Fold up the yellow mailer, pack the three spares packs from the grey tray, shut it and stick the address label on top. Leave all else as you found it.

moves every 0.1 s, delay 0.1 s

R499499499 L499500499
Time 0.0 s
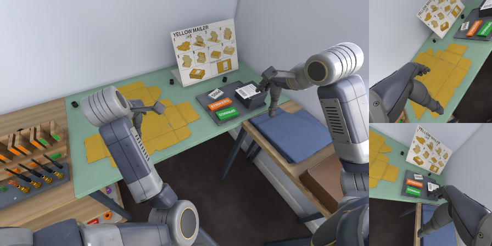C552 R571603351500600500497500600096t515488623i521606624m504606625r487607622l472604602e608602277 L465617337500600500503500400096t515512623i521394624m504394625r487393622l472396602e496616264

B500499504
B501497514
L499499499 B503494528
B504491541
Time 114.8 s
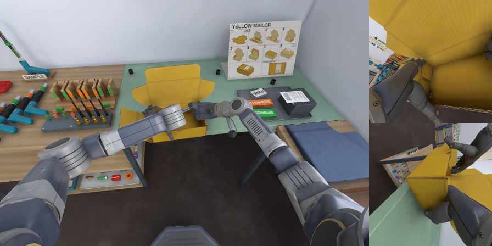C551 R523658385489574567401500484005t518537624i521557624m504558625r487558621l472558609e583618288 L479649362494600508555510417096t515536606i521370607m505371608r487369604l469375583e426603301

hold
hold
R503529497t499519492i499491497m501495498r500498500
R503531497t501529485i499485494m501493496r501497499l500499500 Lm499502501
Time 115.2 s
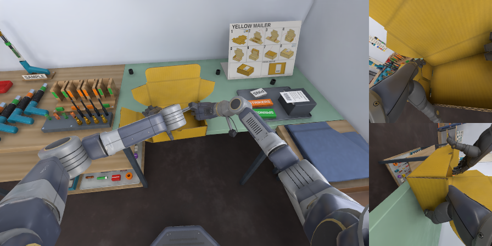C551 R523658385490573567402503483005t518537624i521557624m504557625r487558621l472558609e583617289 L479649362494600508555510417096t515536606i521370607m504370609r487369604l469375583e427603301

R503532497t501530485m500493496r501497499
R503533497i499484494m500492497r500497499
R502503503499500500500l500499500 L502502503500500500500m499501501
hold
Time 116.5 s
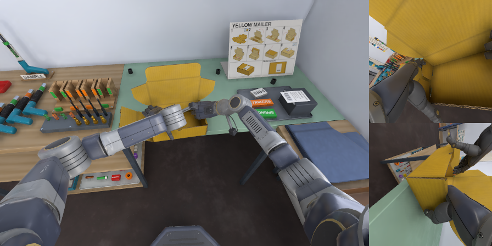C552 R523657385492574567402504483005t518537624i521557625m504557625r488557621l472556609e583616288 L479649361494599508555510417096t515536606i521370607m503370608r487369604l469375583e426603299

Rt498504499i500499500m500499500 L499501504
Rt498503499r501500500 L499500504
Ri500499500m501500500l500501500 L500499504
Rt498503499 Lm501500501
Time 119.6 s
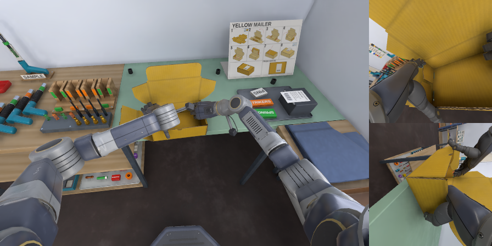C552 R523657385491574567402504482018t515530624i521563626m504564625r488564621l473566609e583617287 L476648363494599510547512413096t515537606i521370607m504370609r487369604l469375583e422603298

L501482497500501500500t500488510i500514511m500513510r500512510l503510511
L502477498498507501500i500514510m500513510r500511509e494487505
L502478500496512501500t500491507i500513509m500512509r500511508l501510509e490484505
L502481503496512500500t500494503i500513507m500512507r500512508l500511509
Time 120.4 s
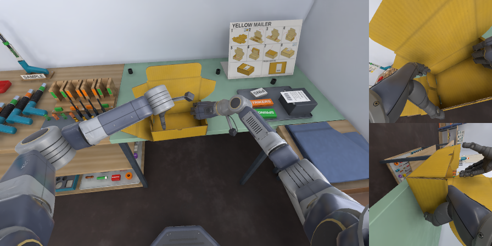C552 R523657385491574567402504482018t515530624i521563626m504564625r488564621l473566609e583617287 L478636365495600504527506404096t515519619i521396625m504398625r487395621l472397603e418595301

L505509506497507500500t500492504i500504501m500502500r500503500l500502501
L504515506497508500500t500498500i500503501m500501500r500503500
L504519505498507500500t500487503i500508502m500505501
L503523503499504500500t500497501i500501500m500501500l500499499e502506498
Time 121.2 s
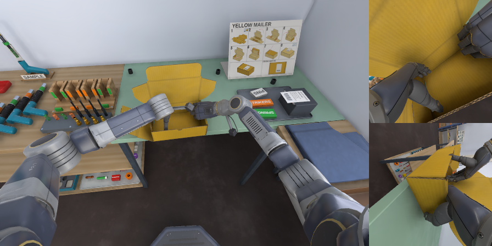C552 R523657385491574567402504482018t515530624i521563626m504564625r488564621l473566609e583617287 L481652369495600500514501401094t515509624i521401625m504401625r488400622l472398603e421599299

R500503499 L500521500
R500502500 L500516499t500498500l501503502
R500501502 L500513498l501502502
R499501504 L500508499l500501500
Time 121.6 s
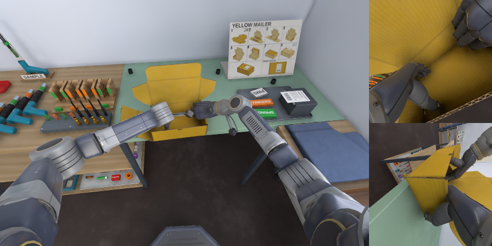C552 R523657385491574567402504482018t515530624i521563626m504564625r488564621l473566609e582617288 L481660370495600501514501401091t515507624i521400625m504401625r488400622l472400605e422602298

R499501507 Ll500499500
R499501508 Ll500499500
R499501507 Lt500499501l500501501
R500501505 Lt500498501m501498501l500499500
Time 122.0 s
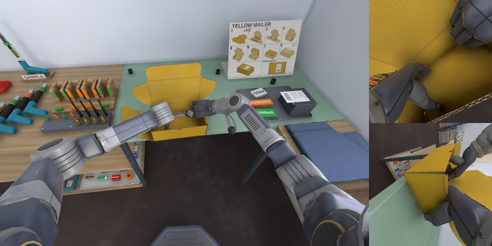C552 R522657388491573568402504482018t515530624i521563626m504564625r488564621l473566609e581616290 L481660370495600501514502401092t515508624i521400625m504401625r488400622l472400605e422603298

R500501504 Ll500499500
Lm501497501
hold
R501501497l499500501 Lm501497501
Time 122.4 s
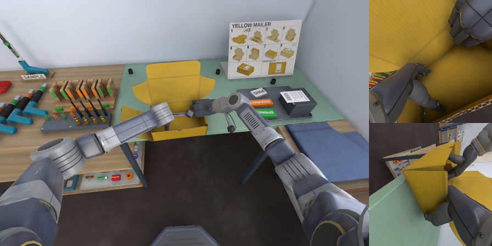C552 R522657389491573568402504482018t515530624i521563626m504564625r488564621l473566609e580615291 L481660371495600501514502401091t515507624i521400625m504401625r488400622l472400605e422603299

R502501493 Lt501498500
R502502490 L499508497m501496501
R501502489 Lt501497500
R501502493l500500499
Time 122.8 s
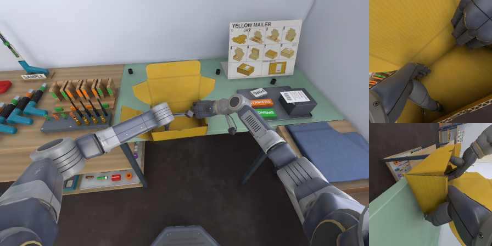C552 R522657386491573568402504482018t515530624i521563626m504564625r488564621l472566610e582616289 L481660370495600501514502401092t515507624i521400625m504401625r488400622l472400605e422603298

Lm501496501
Lt500497501m501496501
hold
Lt500496501m501495501
hold
Rt500504500i500495500m500496500r500497500l500496500
R501503499502500502500t500505500i500494500r500496500
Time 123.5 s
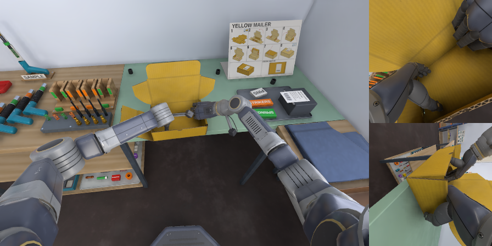C552 R522657385491573567402504482018t515530624i521563626m504564625r488564621l472566609e582617288 L481660370495600501514502401091t515507624i521400625m504401626r488400622l472400605e422603298

R502504498503501503500t500505500i500494500m500495500r500496500l500496500
R502505498504502503500t500499500i500494500m500495500r500496500l500496500 Lt500496501m501495500
R502507498504502503500i500494499m500495500r500496500l500496500
R502511498503500502500i500496499m500495500r500496500l500496500 Lm500495500
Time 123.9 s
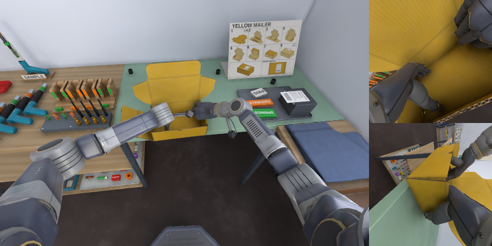C552 R523657386491571570401501486009t515532625i521556626m504557625r488559621l472561609e582619286 L481660370495600501514502401091t515506624i521400625m504400626r488400622l472400605e422603299

R502515497i500499499m500495500r500496500l500496500 Lm500495500
R502518497t500504499i499497499m500500499r500492500l500492500 Lt500497501
R503521498t500509498i499495499m501499499
R503523498t501514496i499492497m501498498r500498499
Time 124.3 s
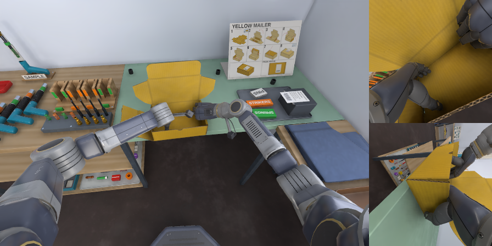C551 R523658386491571570401500487007t515532624i521554625m503555625r487553622l472554609e582620286 L481660371495600501514502401090t515505625i521400625m504399625r488400622l472400605e423603299

R503525498t502515495i500492497r501496498l501499500
R504526498t502516495i500492497m500497499l501499500 Lt499499500
Rr500497499e498509489 Lt499500500m499497500
Lm499498500
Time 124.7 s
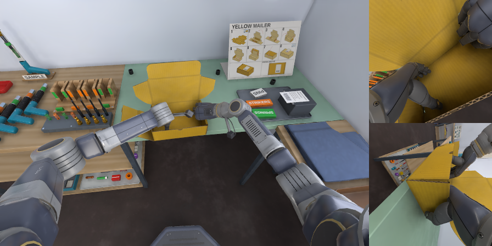C551 R523658387491572569401500487005t514533624i521553625m504554625r488553622l472553610e582619288 L481660371495600501514501401090t516504625i521400625m505398625r488400622l472400605e423603300

Rl501498499 Lt499501500
Lm499499500
Lt498502499
R503524498t503518494i499490496m500496498 L500506501t499499500i500502501m499500500
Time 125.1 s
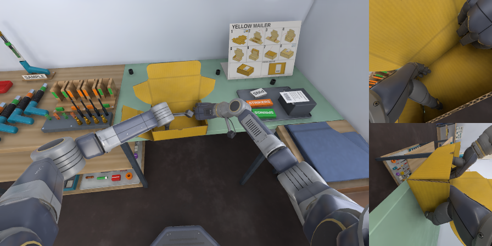C551 R523658387492572569401502486005t514533624i521553625m504554625r487553622l472552609e583618288 L481660371495600501514501401090t516504625i521400625m504398625r488400622l472400605e423603300

R501516497504499502500t504529488i498485493m500494497r501495498 L500496501t499495501i500504501m500502500
R500507497503499501500t505534484i498482491m501492496 L500483501t500491501i500505501m500503500
R499505497t505534484i499481491 L500467501501501500500t500493501e492486505
Rm501492496r501495498 L500457499503502500500t500506498i500496499m500501500e490482506
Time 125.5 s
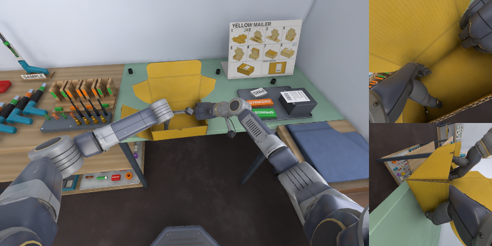C552 R522658385492573568401502486004t514534624i520553625m504553624r487553622l472552609e582618286 L481655370495600500514501401081t515498626i521405626m504400625r488400622l472400605e422602298

L497455498503503501500e490482505
Rt505534484 L495457501503503500500e491483504
L493462510503502500500e494483505
L492468517503502501500t500501500e497483506
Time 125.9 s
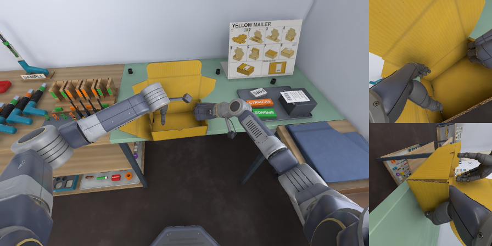C552 R522658385492572569401502486004t514534624i519552625m505553624r487553622l472552609e582619285 L479636371495600505510506401090t515506624i521400625m504401625r488400622l472400605e417594301

L492477520502502500500m500499500
L493486519502502500500
L493492514
L495496508501501500500m500496500
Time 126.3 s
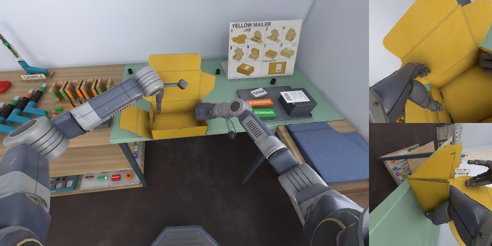C552 R523658385492572569401502487003t514534624i519552625m505553624r487552622l472551609e582619285 L476627379494599508507509401090t515506624i521400625m504402625r488400622l472400605e416589303

L498499504
L499500500
L499499488m499495499
L499498477
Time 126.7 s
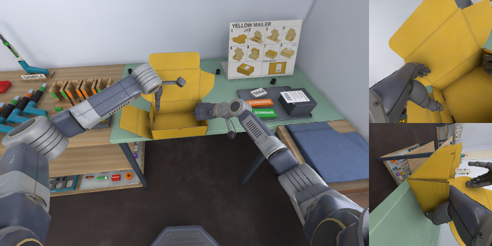C552 R523658385492572569401502487003t514534624i519552625m505553624r487552622l472551609e582619285 L475627380494599509506509401090t515506624i521400625m504401626r488400622l472400605e416588303

L498498473e489504492
L498499475m500499500e489502493
L499500484m500502500
L500500494
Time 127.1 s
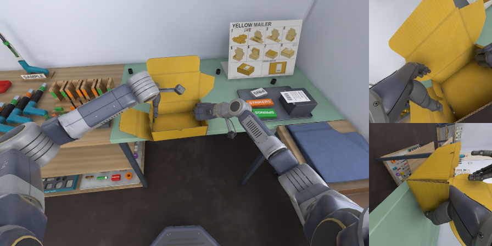C552 R523658385492572569401502486003t514534624i519552625m505553624r487552622l472552609e583619285 L474626369495599509506510401092t515506624i521400625m504397625r488400622l472400605e411590299

hold
hold
L495497487500502500500t500491500i500509500m500509500r500508500l500501501
L487494474501506500500t500487500i500512500m500513500r500512500l500504502
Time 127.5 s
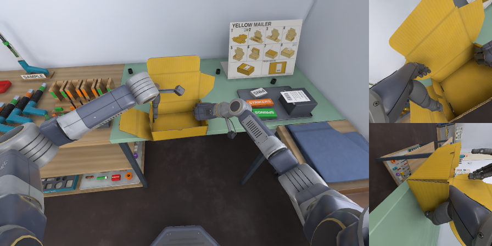C552 R522658384492572569401502486003t514534624i519552625m505553624r487552622l472552609e582619285 L474625368495599509506509401091t515506624i521401625m504400625r488400622l472400605e411590299

L472492476501514499500t500488500i500511500m500513500r500511500l500507503
Rt504535483r501495498l499499500 L458492484500522498500t500496500i500502500m500502500r500507500l500510504e454499454
L450492489500527497500t501484499i500509500m500505500r500504500l500508502e454494447
L449491490500529497500t500495500i500502500m500501500
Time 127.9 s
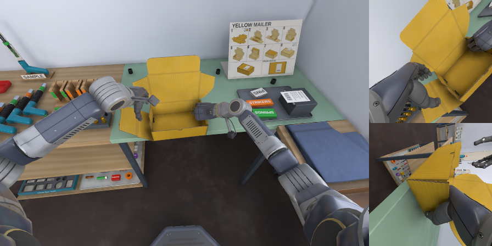C552 R522658384492572569401502486003t514534624i519552625m505553624r487552622l472552609e582619285 L460622359499599511481510402066t515493624i521412625m504412625r488413622l473411609e396591285

L451494491501528497500t500486499i500508500m500506500
L454499493502527496500t499506500i500498500m500501500l499497499
Rl501498500 L459506494503525496500i500498500
L463513495504524496500
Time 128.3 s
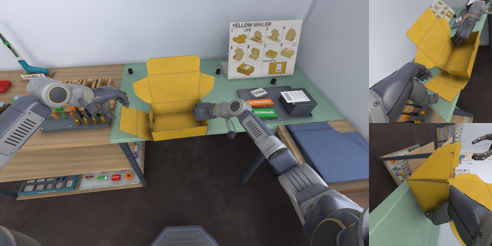C552 R523658385492572569401502486003t514534624i519552625m505553624r487552622l471552609e583619285 L439621356509599511444514418054t515485624i521417626m504416625r488414622l473416611e384590265

L465518495504523496500
L466521496504523495500
L469522496504523496500
L472522496504521496500l500497499e506501514
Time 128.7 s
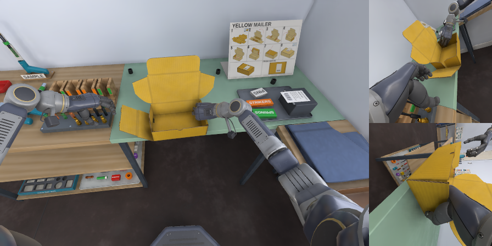C552 R523658385492572569401502486003t514534624i519552625m505553624r487552622l472551610e583619285 L424629355520597512421524443060t514491624i521415626m504415625r488414622l473416611e386598260

L483522498503514497500l499496499e505500512
L495523500502506499500
L503524501l499497499
L505524502l499497499
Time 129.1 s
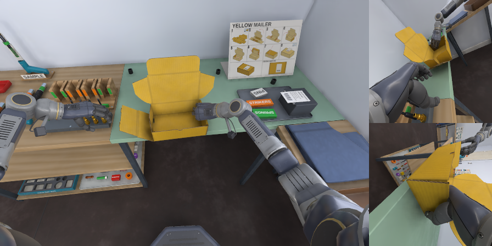C552 R523658384492572569401502486003t514534624i519552625m505553624r487552622l472551610e583619285 L418639354527596512414529459061t514491624i521415626m504415625r488414622l473414610e388600265

Rl500497499 L506524502500500501500
L506523502l500497499
L504515501l500497499
hold
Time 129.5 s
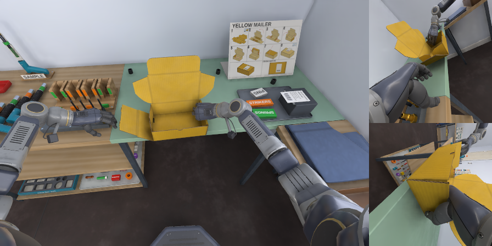C552 R523658385492572569401502486003t514534624i519552625m505553624r487552622l471551610e583619285 L420650355526596512414529459061t514491624i521415626m504415625r488414622l473415610e392604266

Ll499497499
hold
hold
R499509498 L509497501l499498499
R499512498l502498499 L517492503l499497499e499497503
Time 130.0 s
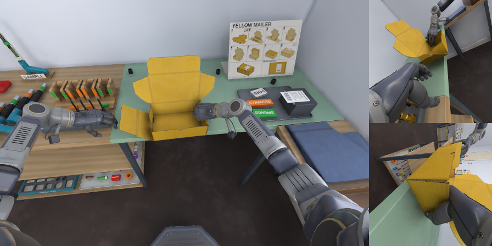C552 R523658385492572569401502486003t514534624i519552625m505553624r487552622l471551610e583619285 L420650355526596512414528458061t514491624i521415626m504415625r488414622l473416611e392604266

Rt505535483m500492496 L521483504500502500500l499497499
R500512498 L522474506500504500500l499496499
L524473507500505500500
L526475507501505501500
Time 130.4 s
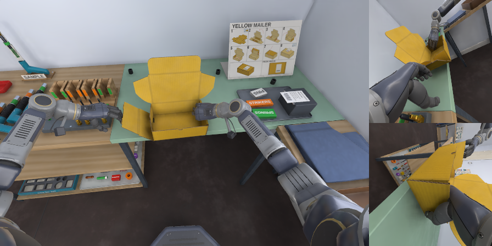C552 R523658385492572569401502486003t514534624i519552625m504552624r487552622l472551609e582619286 L430641358526596511412529462061t514491624i521415626m504415625r488414622l473416611e392602269

L528479509502505502500
L530483511504506502500l500497499e503491515
L531488511505506502500e505493516
L532493512506506502500e508497516
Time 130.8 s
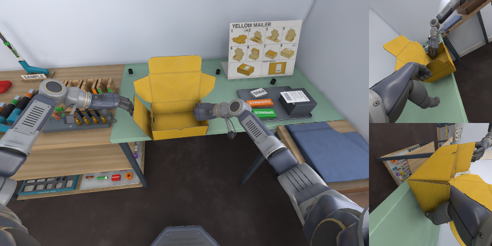C552 R523658385492572569401502486003t514534624i519552625m504552624r487552622l472550609e582619286 L442633362525596513408528471061t514491624i521415626m504415625r488414622l473414610e393599275

L536498514509506501500e511502515
L536502515512506500500
L529506514513504498500m501500501
L520509512514501495500
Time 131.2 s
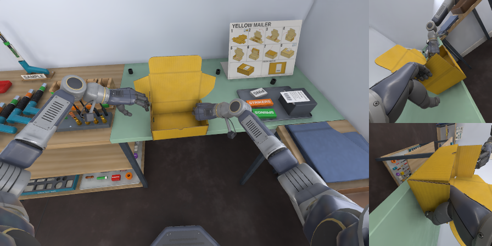C552 R523658385492572569401502486003t514534624i519552625m504552624r487552622l472550609e582619286 L457632368526593525406530484060t514491624i521415626m504416625r488414622l473414610e397599281

L516511509515498493500m500499501
L516514507514496493500
L516516507513494494500i500495500m500500499
L514516506512494495500i500494500m500500499
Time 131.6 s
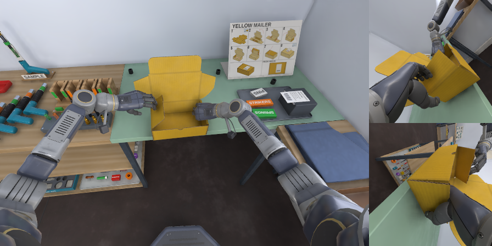C552 R523658385492572569401502487003t514534624i519552625m504552624r487552622l472550609e583619286 L464637373533583545410542488059t514491624i521419625m504415626r488414622l473414610e403609277

L509511504508496497500i500494500
Ll499498499
R500512498503498501500
hold
